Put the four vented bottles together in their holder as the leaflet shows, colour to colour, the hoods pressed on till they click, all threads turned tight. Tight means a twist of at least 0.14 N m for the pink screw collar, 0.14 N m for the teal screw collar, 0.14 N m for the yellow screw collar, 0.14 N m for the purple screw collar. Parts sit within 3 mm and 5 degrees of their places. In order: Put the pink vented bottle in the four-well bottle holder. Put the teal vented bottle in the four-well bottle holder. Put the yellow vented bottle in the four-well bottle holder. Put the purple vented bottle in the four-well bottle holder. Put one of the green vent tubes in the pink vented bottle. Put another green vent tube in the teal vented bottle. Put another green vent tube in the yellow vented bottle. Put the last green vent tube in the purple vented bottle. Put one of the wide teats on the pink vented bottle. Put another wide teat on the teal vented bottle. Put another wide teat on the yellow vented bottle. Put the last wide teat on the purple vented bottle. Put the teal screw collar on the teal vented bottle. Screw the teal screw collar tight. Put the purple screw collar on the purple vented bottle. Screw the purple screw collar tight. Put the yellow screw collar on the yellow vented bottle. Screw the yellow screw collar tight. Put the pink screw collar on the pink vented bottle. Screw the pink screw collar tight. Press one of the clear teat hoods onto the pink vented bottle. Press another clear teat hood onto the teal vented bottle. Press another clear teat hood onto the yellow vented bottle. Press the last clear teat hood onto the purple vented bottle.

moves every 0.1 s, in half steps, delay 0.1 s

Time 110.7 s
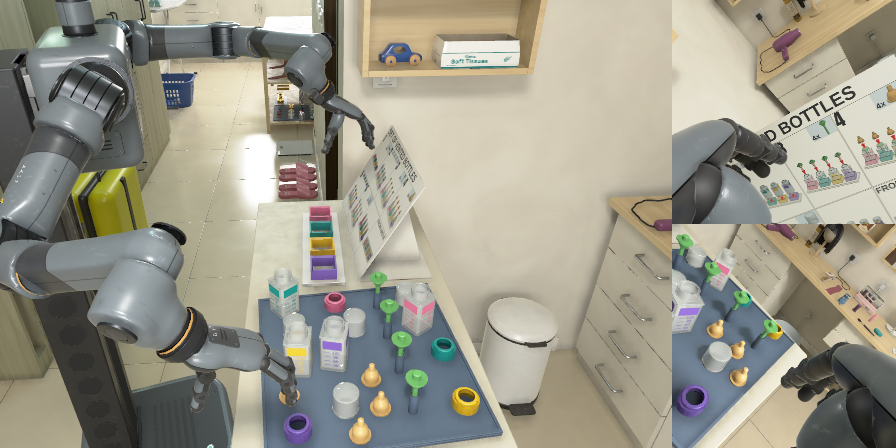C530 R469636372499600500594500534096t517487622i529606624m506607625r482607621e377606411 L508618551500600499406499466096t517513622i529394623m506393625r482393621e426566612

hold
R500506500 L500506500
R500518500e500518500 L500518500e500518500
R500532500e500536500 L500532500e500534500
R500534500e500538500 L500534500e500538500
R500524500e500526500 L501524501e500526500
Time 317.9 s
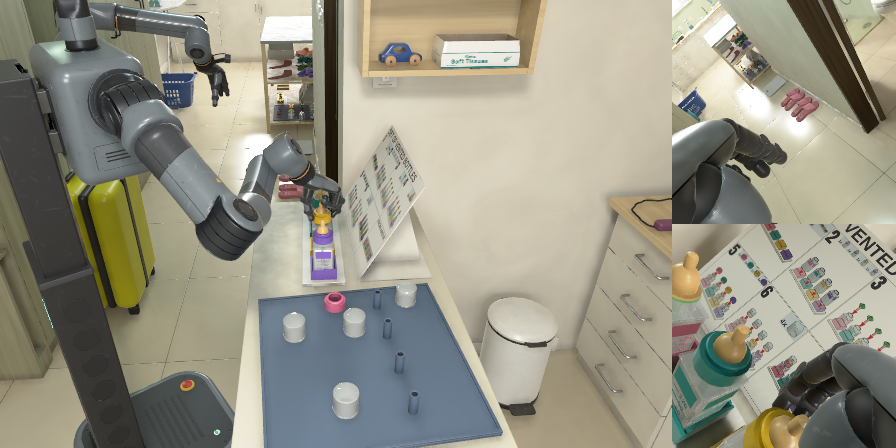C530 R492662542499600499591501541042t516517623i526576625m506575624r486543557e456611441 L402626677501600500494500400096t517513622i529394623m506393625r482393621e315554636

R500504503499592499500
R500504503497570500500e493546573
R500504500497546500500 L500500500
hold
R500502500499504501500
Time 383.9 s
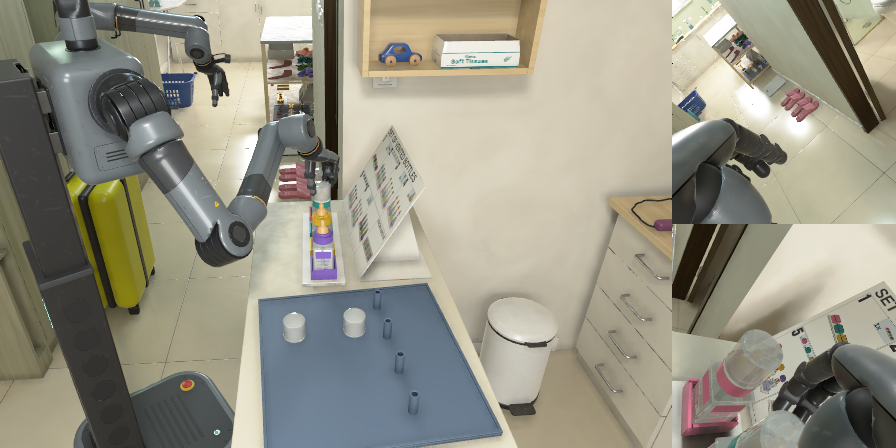C530 R491653565502600499557500582046t517513623i526576624m506577624r486543556e446634466 L402626677501600500494500400096t517513622i529394623m506393625r482393621e315554636

R512450480i501510500m500509500r500497506
R522446459499498501500m500507500r500498508
R534468434499496501500t500499500
R541496416r500500504
R543514409501498501500
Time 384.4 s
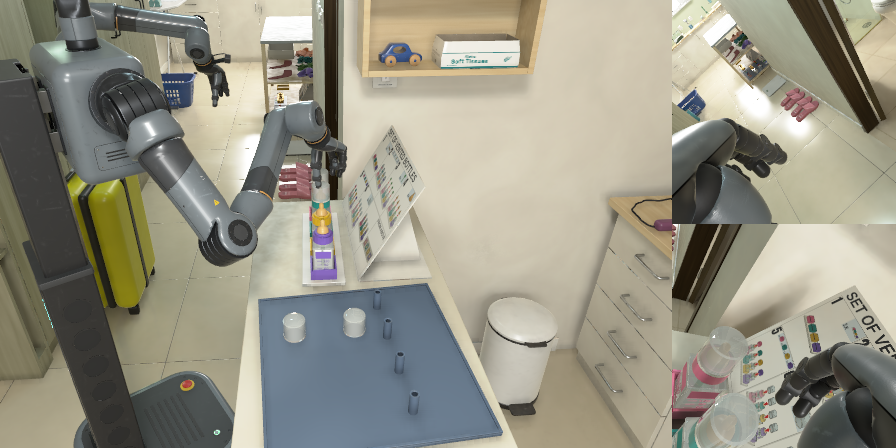C530 R497643554501600499555500584064t517506623i527586624m506587624r487540564e449631462 L402626677501600499495499400096t517513622i529394623m506393625r482393621e315554636

R540524409501496501500r500500502
R534530409
R530532410499498501500
R527534407499496501500
R524534407
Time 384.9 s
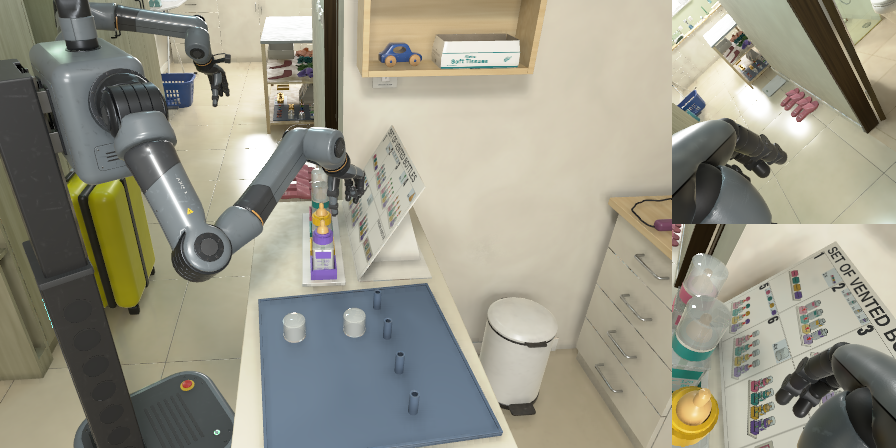C530 R506650529500600500552500585064t517506623i527586624m506587624r487540567e440627445 L402626677501600499494499400096t517513622i529394623m506393625r482393621e315554636

R520534406500498500500
R519534404500496500500
R514534405e462488470
R509534405497498500500e461490474
R506534405499496501500
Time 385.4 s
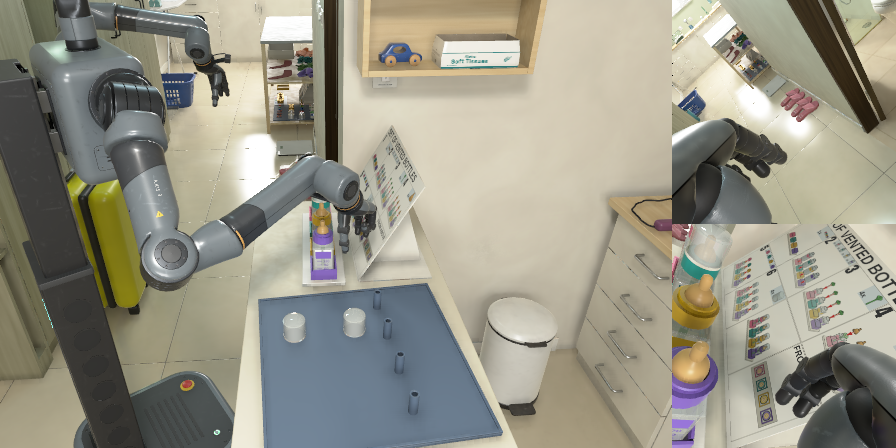C530 R512659503500600500549500587064t517506623i527586624m506587624r487540567e429623433 L402626677501600499494500400096t517513622i529394623m506393625r482393621e315554636

R505534404
R500534405500498500500
R497536405499496501500
R495536414
R494536428
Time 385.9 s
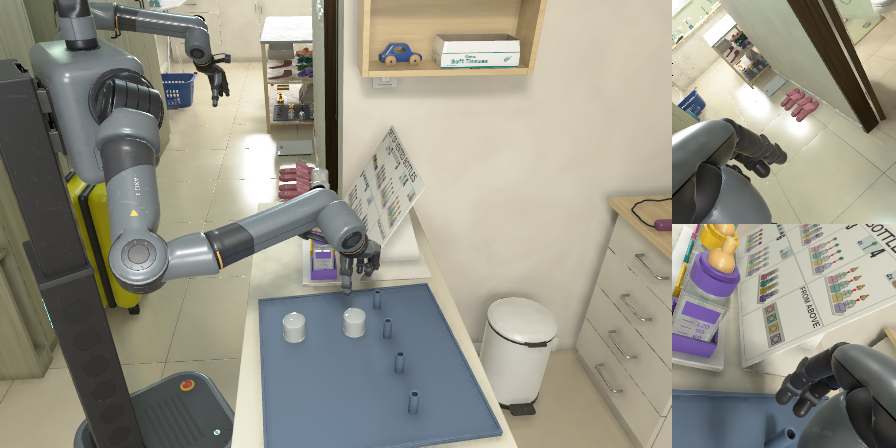C530 R512669477499600500546500589064t517506623i527586624m506587624r487540567e420620426 L402626677501600499494500400096t517513622i529394623m506393625r482393621e315554636

R494532450500498500500
R496524470
R499514487
hold
hold
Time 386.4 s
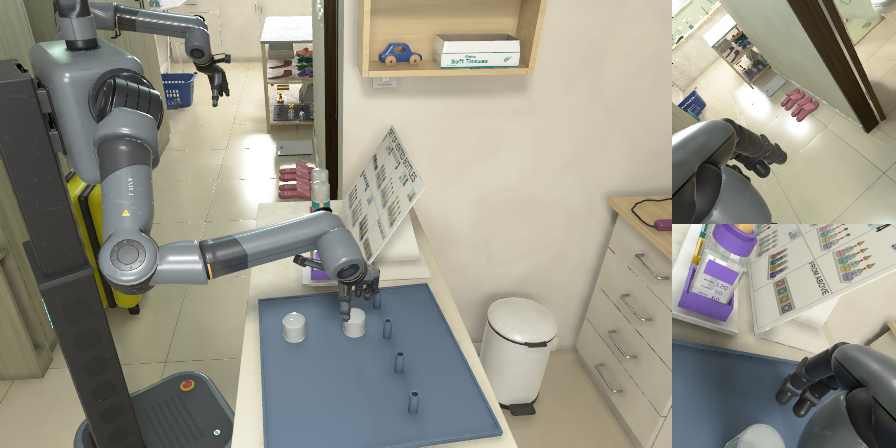C530 R511675467499600500545500589064t517506623i527586624m506587624r487540567e417619425 L402626677501600500494500400096t517513622i529394623m506393625r482393621e315554636

hold
hold
R499516499t500504500i500497500m500497500
R497532497t500506500i499494500m500495500
R497536497499500499500t500506500m500495500
R499532499t500505500i499495500m500495500
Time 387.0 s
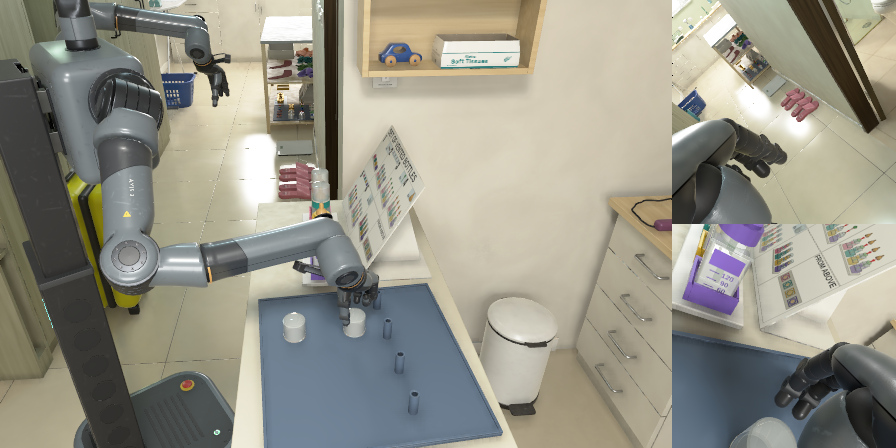C530 R511680466499600500545500589056t517511623i527582625m506583624r487540567e417620426 L402626677501600500494500400096t517513622i529394623m506393625r482393621e315554636

R500518500t500504500i500495500m500495500
Rt500504500i500495500m500495500
Rt500504500i500495500m500495500
Rt500504500i500495500m500495500
Rt500499500i500501500m500499500
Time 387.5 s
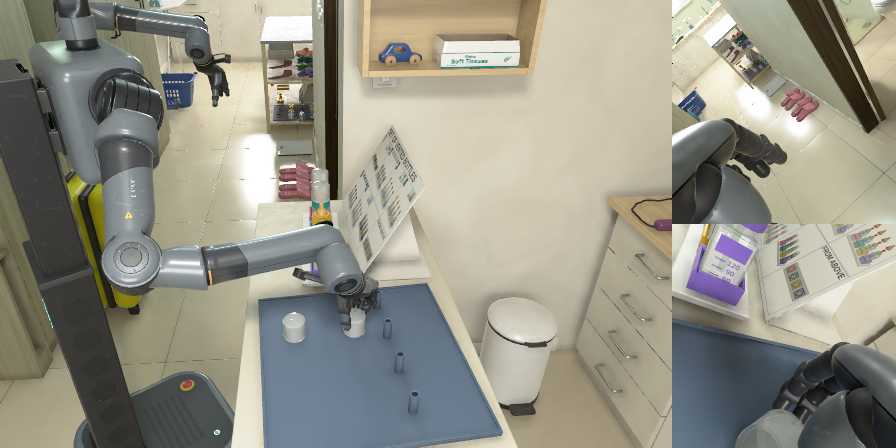C530 R511683466499600500545501589044t517515623i526575625m506576625r487540567e417621427 L402626677501600500494500400096t517513622i529394623m506393625r482393621e315554636

Rt501513498i500495499m500495498r500500499
Rt502527495i499489498m500489497r500500497
Rt503535490i499483496m500484495
Rr500500497
Rt503534490i498481496m500481495r500500497
Rr500500497
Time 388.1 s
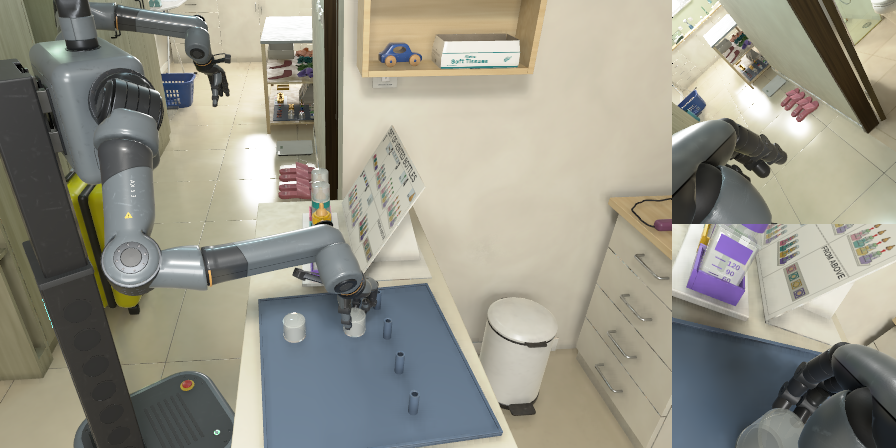C530 R511683466499600500545501589040t517519623i526575624m506576624r487540564e417621427 L402626677501600500494500400096t517513622i529394623m506393625r482393621e315554636

Rm500481494r500500497
R500498500500498500500
R500482503500494500500t505535489m500482494r500501497
R501464507500488500500
R504446524500480500500
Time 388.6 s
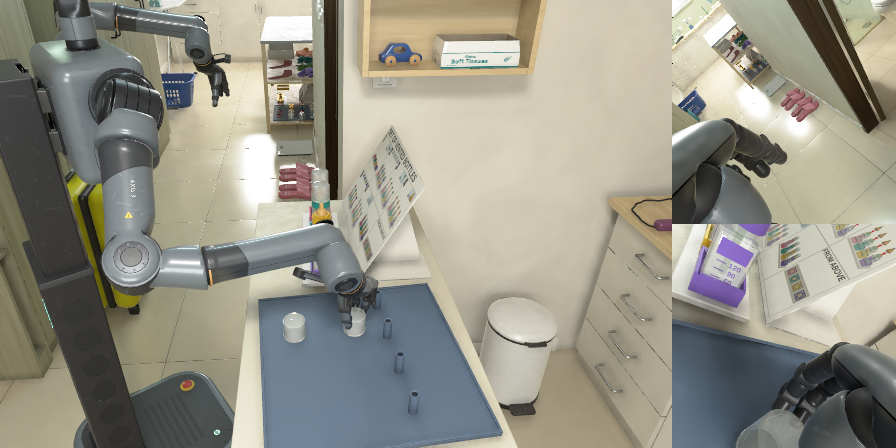C530 R511681467499600500544501590040t516518623i526574625m506575625r487541559e417620426 L402626677501600500494500400096t517513622i529394623m506393625r482393621e315554636

R508436545500472500500r500501498
R507436565499468501500
R506440581500468503500
R503448586501466501500
R500454589500466500500
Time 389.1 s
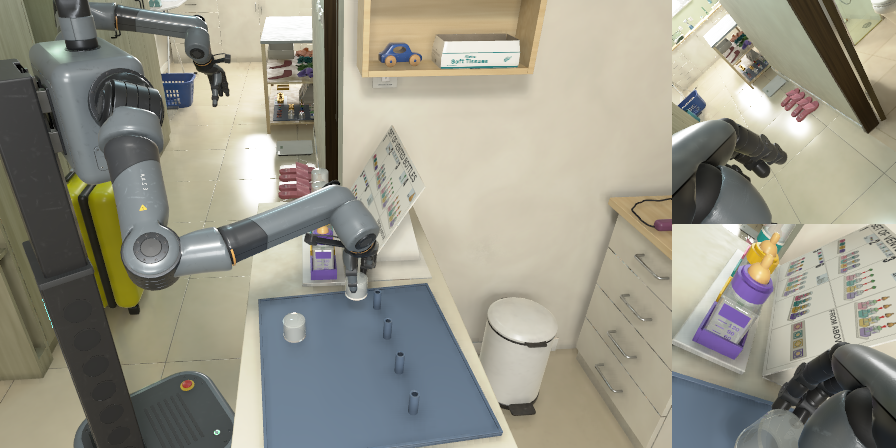C530 R512665481499600499519501598040t516518623i526574625m506575625r487542556e428616426 L402626677501600500494500400096t517513622i529394623m506393625r482393621e315554636

R494456592500466500500
R487458593501466501500
R483460592500466500500
R477460592501466499500
R470460590503466500500
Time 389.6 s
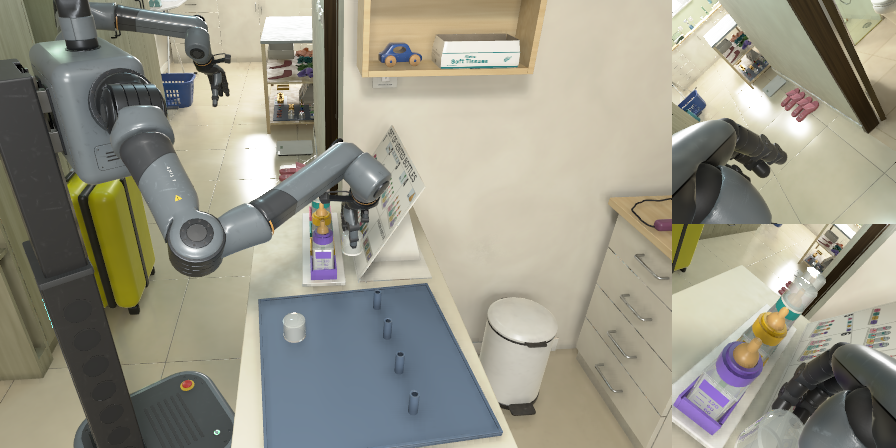C530 R509653506499600498486501599040t516518623i526574625m506575625r487542556e444614433 L402626677501600500494500400096t517513622i529394623m506393625r482393621e315554636

R464462587501466501500
R460462586500466500500
R456464584500468500500
R456472576501470501500
R458478566501472501500
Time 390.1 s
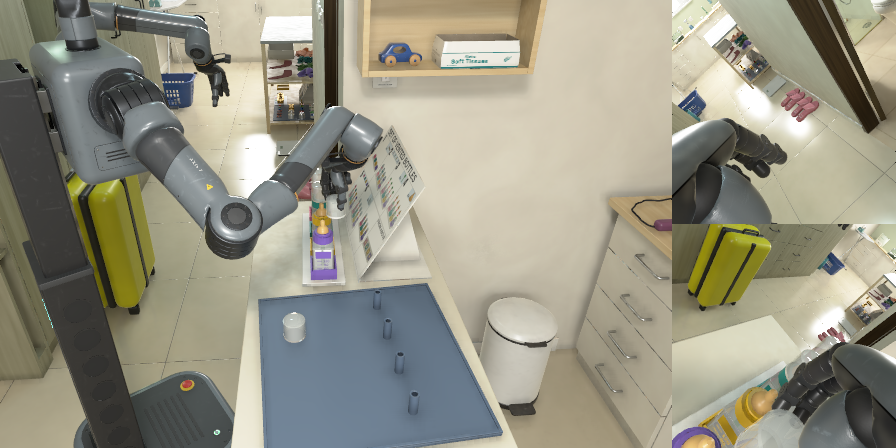C530 R499643530500600498455501589040t516518623i526574625m506575625r487542556e457613445 L402626677501600500494500400096t517513622i529394623m506393625r482393621e315554636

R467490549501480501500
R478504529500488500500
R488520514500494500500
R496530504503498500500
R500532500
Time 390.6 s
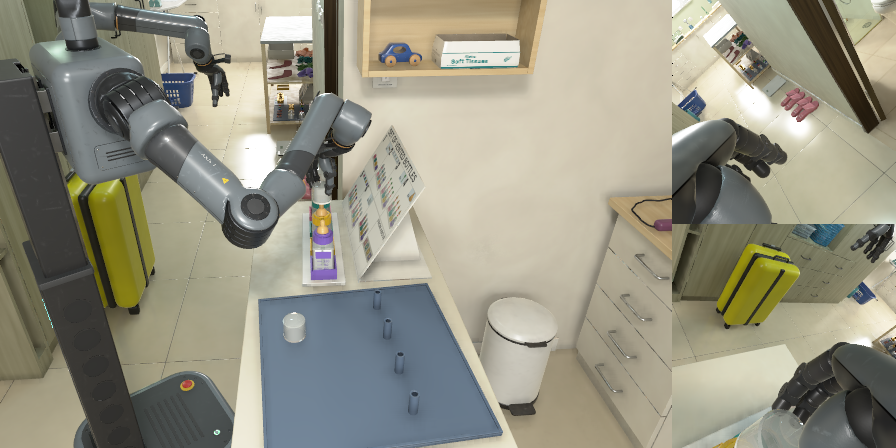C530 R491642542499600498441501580040t516518623i526574625m506575625r487542556e462614453 L402626677501600500494500400096t517513622i529394623m506393625r482393621e315554636

R500526497
R500514497t506535489r500501500
R500504500
hold
hold
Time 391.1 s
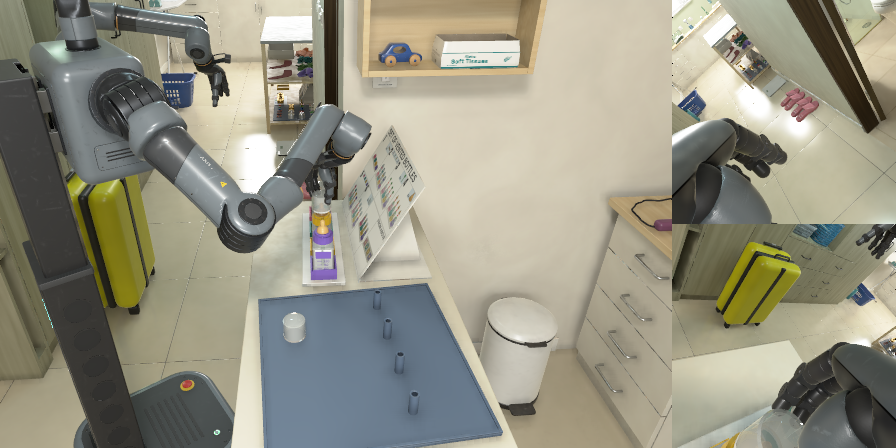C530 R492648541499600499441500580040t518518624i526574625m506575625r486543556e460616453 L402626677501600500494500400096t517513622i529394623m506393625r482393621e315554636

R500500500
R500504500
R499510499
R499512499
R500510500
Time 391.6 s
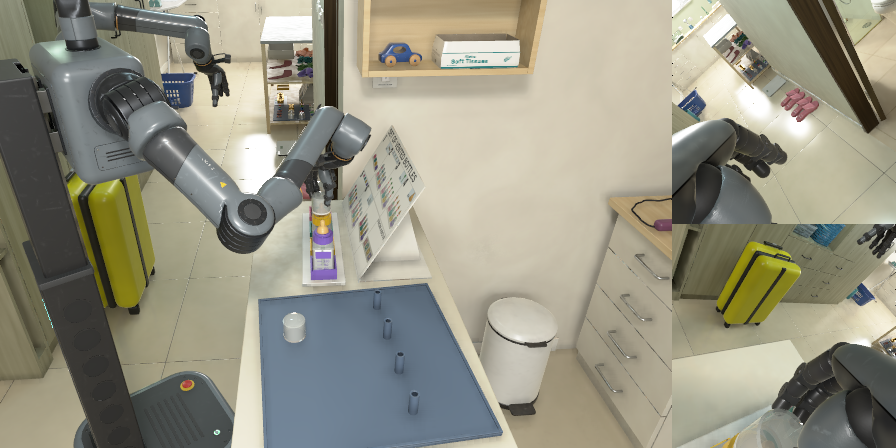C530 R491649541499600499441500580040t518518624i526574625m506575625r486543556e460616453 L402626677501600500494500400096t517513622i529394623m506393625r482393621e315554636

R500510500
R500512500
R500512500
R499510499t503535489
R499512499
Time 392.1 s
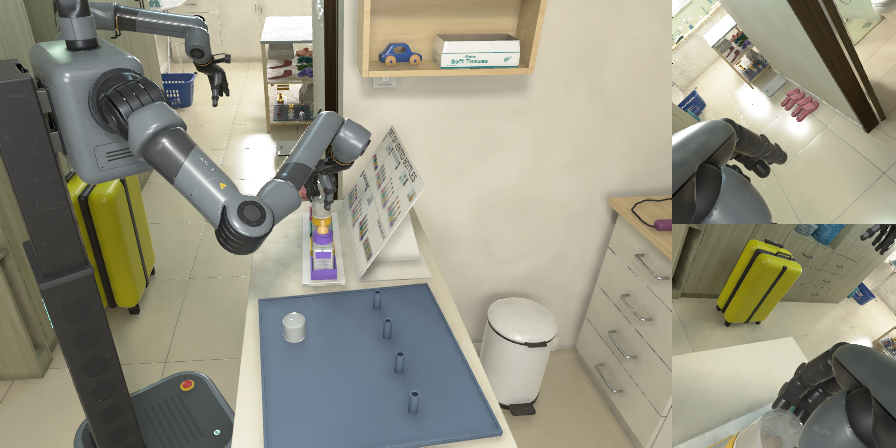C530 R491652541499600499441500581039t518518624i526574625m506575625r486543556e459617453 L402626677501600500494500400096t517513622i529394623m506393625r482393621e315554636

R500514500
R500518500
R500522500
R500526500
R500530500 L504502501
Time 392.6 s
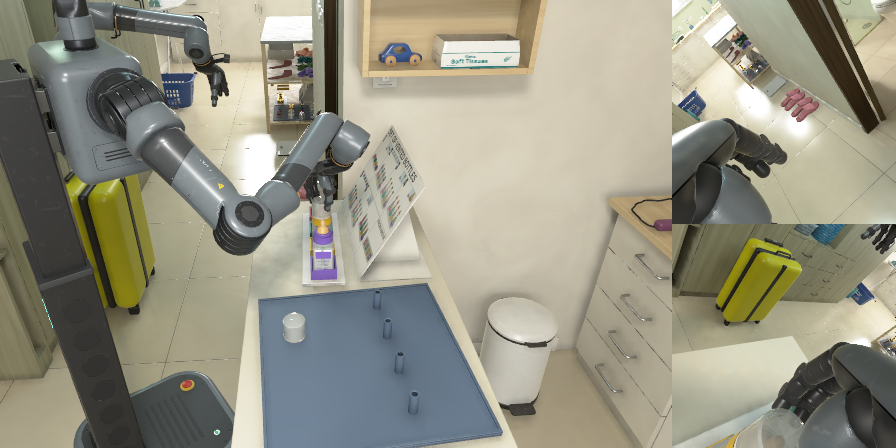C530 R491653541500600500441500581039t518518624i526574625m506574624r486543556e459617453 L402625677501600500494500400096t517513622i529394623m506393625r482393621e315554636

R500534500
R500538500
R503502500
hold
hold
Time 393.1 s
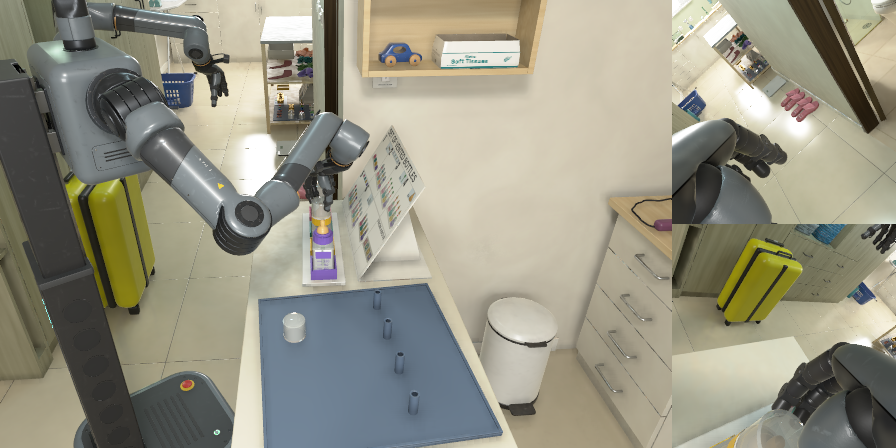C530 R491653541500600499441501581040t517517623i526573624m506574624r486543556e459617453 L402626677501600500494500400096t517513622i529394623m506393625r482393621e315554636

hold
hold
hold
hold
R500502500t501520496i499490498m500491497
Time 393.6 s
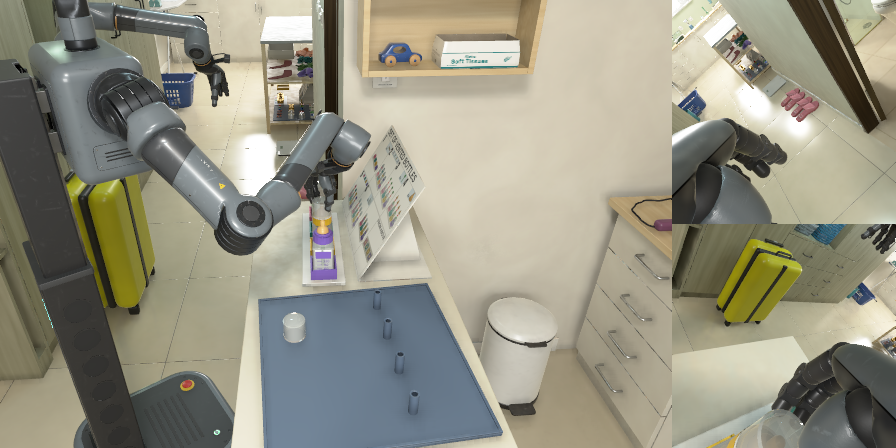C530 R491653541500600499441500580040t517517623i526573624m506574624r486543556e459617453 L402626677501600500495500400096t517513622i529394623m506393625r482393621e315554636

R497500500t500502500i500499500m500499500
Rt500499500i500501500m500501500
R500500500t500499500i500502500m500501500
Rt500499500i500502500m500502500
R500496500t500499500i500503500m500503500
R500480500t500493500i501507500m500508500r500499503
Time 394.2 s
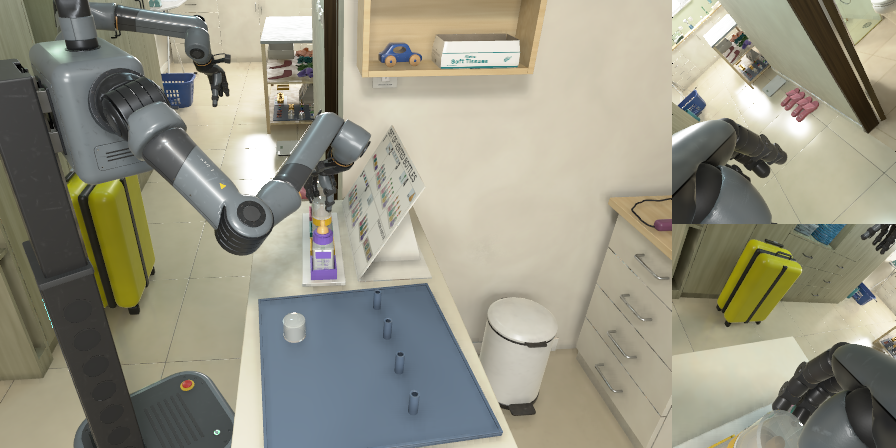C530 R491653541499600499441500581045t517514624i526576625m506576624r486543556e459617453 L402626677501600500494500400096t517513622i529394623m506393625r482393621e315554636

R497462497500502500500t500490500i501510500m500511500r500499505
R486452477t500493500i501508500m500508500r500499505
R473454454499504501500t500498500r500499505
R462476429499506501500r500499505
R456506412500506500500i500501500r500499504
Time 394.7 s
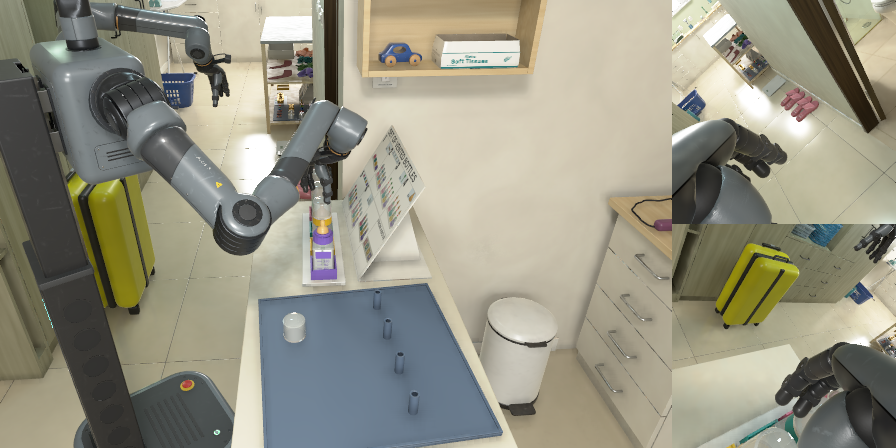C530 R488643537499600499442500582064t517506624i527586625m506587624r487541562e458614447 L402626678501600499494499400096t517513622i529394623m506393625r482393621e315554636

R456526406500504500500
R462536406499504501500
R471542406499506501500r500500501
R476544406499506501500
R481544405499504501500
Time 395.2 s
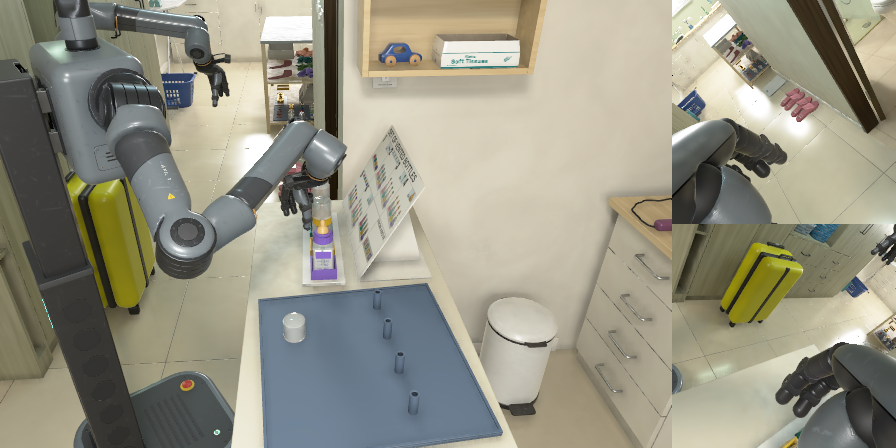C530 R478649511499600499447500585064t517506624i527587625m506587624r487540566e437612427 L402626677501600499494499400096t517513622i529394623m506393625r482393621e315554636

R486544402499504501500
R493544401499506501500
R498542402
R503544402499504499500
R507546407499506499500
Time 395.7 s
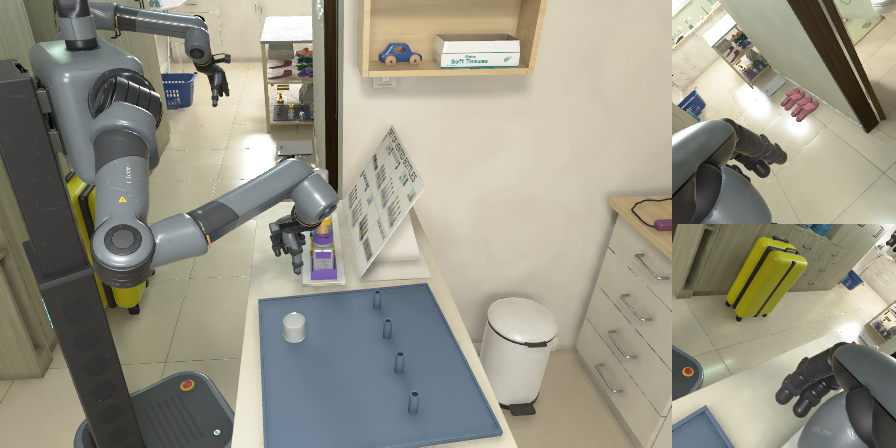C530 R475661485499600500451499587064t517506624i527587625m506587624r487541567e417609418 L402626677501600499494500400096t517513622i529394623m506393625r482393621e315554636

R509546414499506501500
R511542425499504501500
R511534448
R508526470499502499500
R503514489
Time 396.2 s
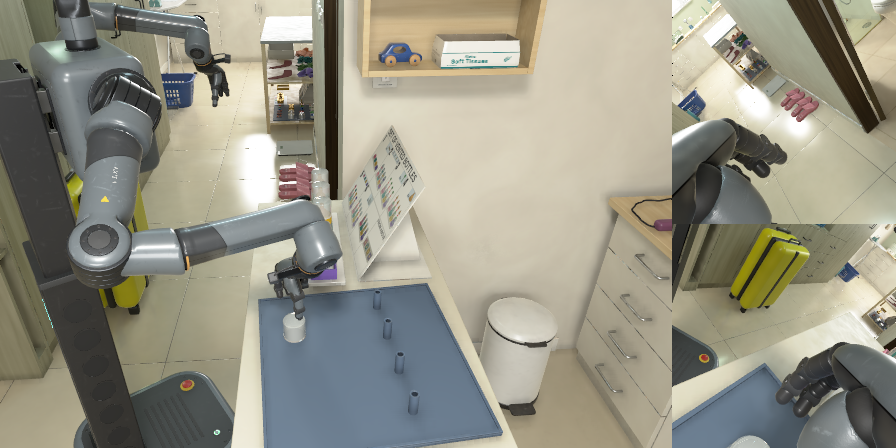C530 R477672463498600500454499589064t517506624i527587625m506587624r487541567e411609417 L402626677501600500494500400096t517513622i529394623m506393625r482393621e315554636

R500504497
hold
hold
R500518500t500502500i500497500m500497500
R501536501t500505500i500495500m500495500
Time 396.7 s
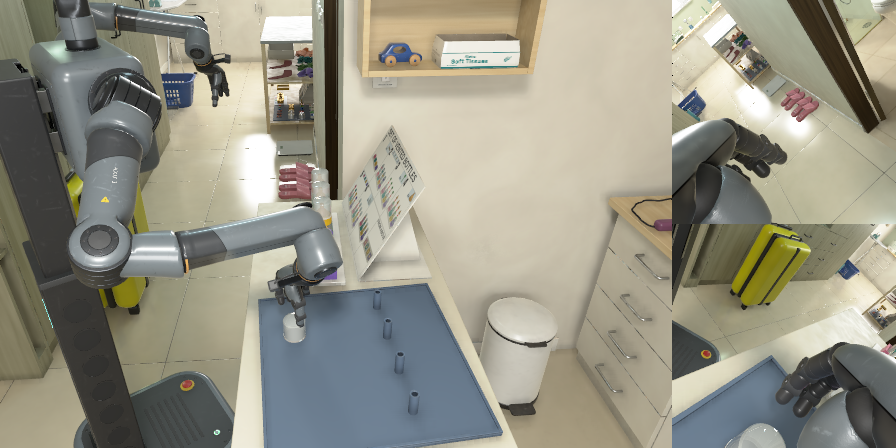C530 R478674462499600500455500589064t517506624i527587625m506587624r487541567e410609417 L402626677501600500494500400096t517513622i529394623m506393625r482393621e315554636

R501540501i500495500m500495500
R500534503t500504500i500495500m500495500
R499520501t500504500i500495500m500495500
Rt500504500i500495500m500495500
Rt500504500i500495500m500495500
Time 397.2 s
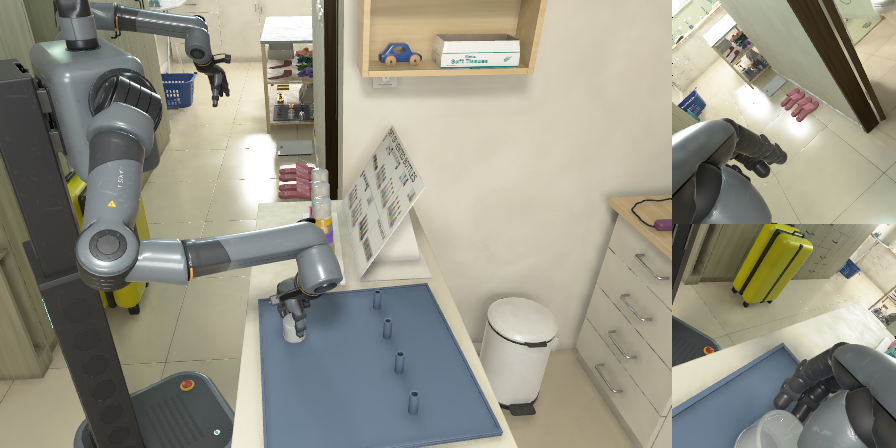C530 R478683462499600499455500589051t517512624i527580625m506580624r487541567e411612419 L402626677501600500494500400096t517513622i529394623m506393625r482393621e315554636

Rt500504500i500495500m500495500
Rt500504500i500495500m500495500
Rt500501500i500499500m500499500
Rt501514498i500495499m500495498r500500499
Rt502527494i499489497m500489496r500500497
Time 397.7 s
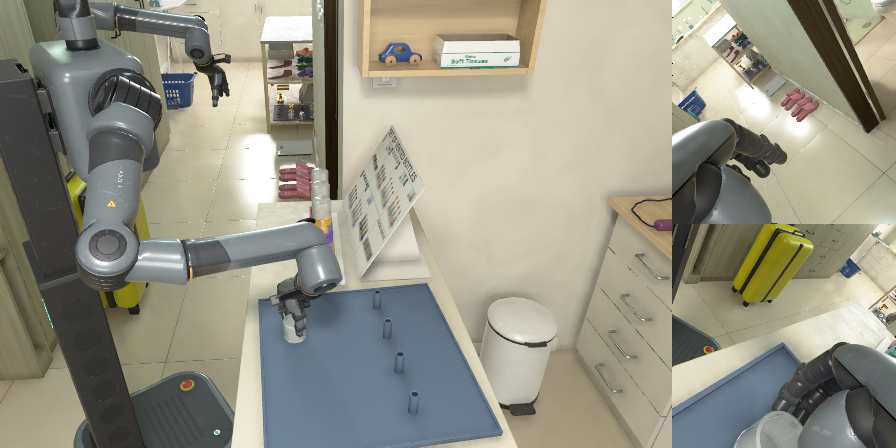C530 R478683462499600499455500589044t517514624i526574625m506575625r487541567e411612419 L402626677501600500494500400096t517513622i529394623m506393625r482393621e315554636

Rt503536490i499483496m500484495
Rt503534490m500484495r500500497
Rt503535490i499482496m500482495r500500497
Rm500482494r500500497
R500498500m500481494r500500497
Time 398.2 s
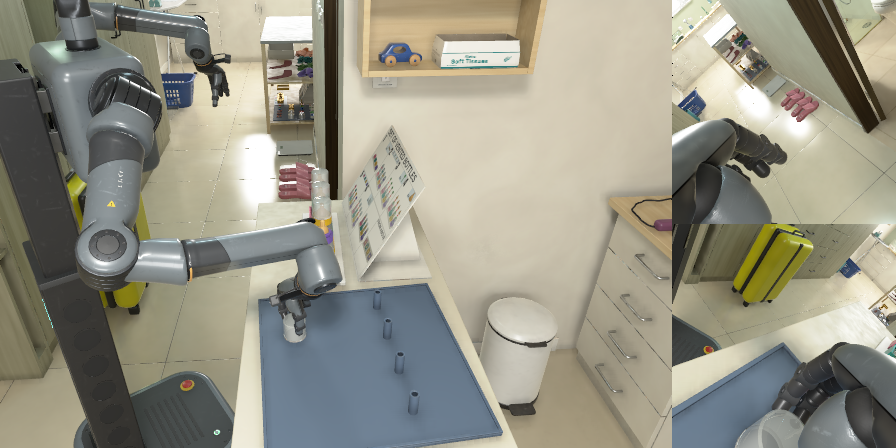C530 R478683462499600499455500589040t516517623i526573624m506575624r487541562e411612419 L402626677501600500494500400096t517513622i529394623m506393625r482393621e315554636

R500484503
R501468510499498501500t505535489r500501497
R507452527499496501500
R512440547500496500500
R516436560500496500500m500482494r500501498
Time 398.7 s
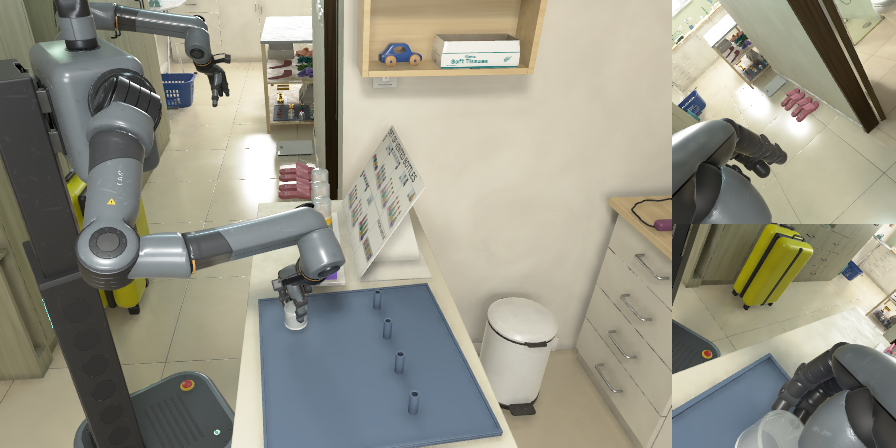C530 R479674466499600499453500588040t517517623i526573625m506574624r487542558e412610418 L402626677501600500494500400096t517513622i529394623m506393625r482393621e315554636

R517436567500494500500
R520438573500494500500
R520440573501496501500
R520442573501496501500
R518442574500494500500
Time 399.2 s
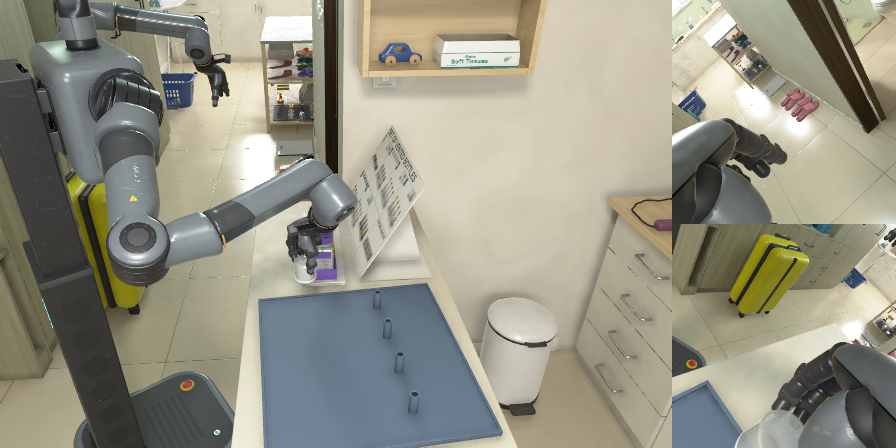C530 R484657485499600499449501586040t517517623i526573625m506574624r486542556e424610420 L402626677501600500494500400096t517513622i529394623m506393625r482393621e315554636

R518442574501494499500
R520444575503496500500
R521446577501496501500
R521452577500496500500
R518464574501496499500
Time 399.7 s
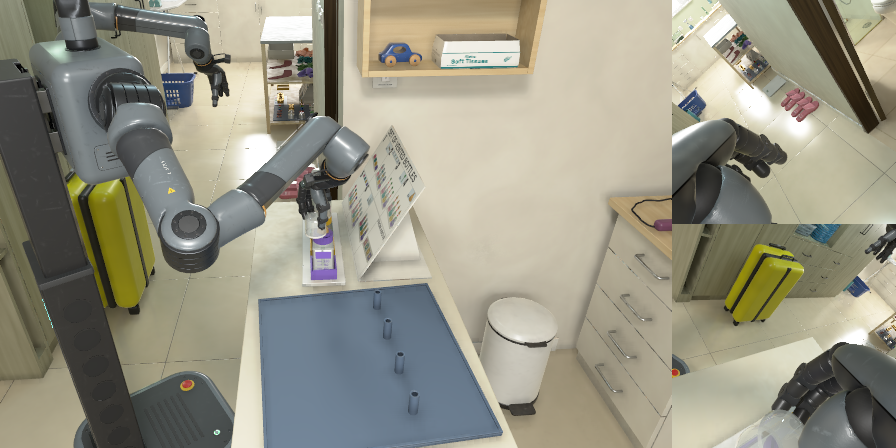C530 R489642506499600498445501584040t517517623i526573625m506574624r486542556e442609428 L402626677501600500494500400096t517513622i529394623m506393625r482393621e315554636

R517480567501496499500
R512502544
R505520523503498500500
R501532507
R499534499
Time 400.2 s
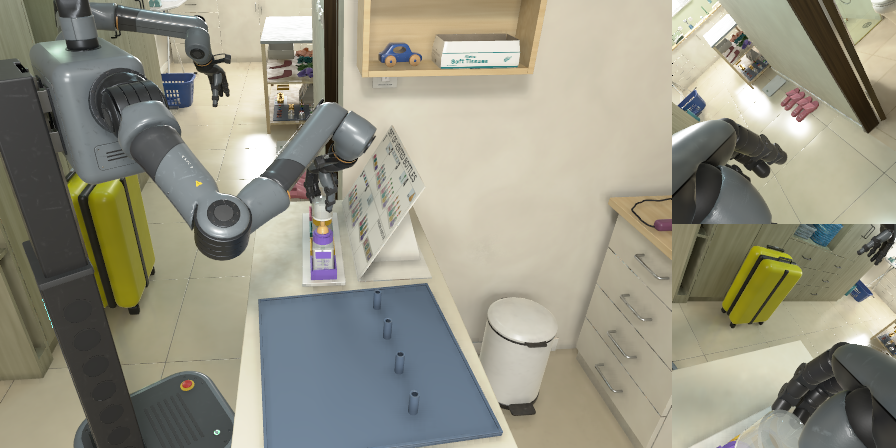C530 R493641519499600499443500582040t517517623i526573625m506574624r486542556e453609437 L402626677501600499494500400096t517513622i529394623m506393625r482393621e315554636

R499532499
R500528500
R500516500
hold
hold
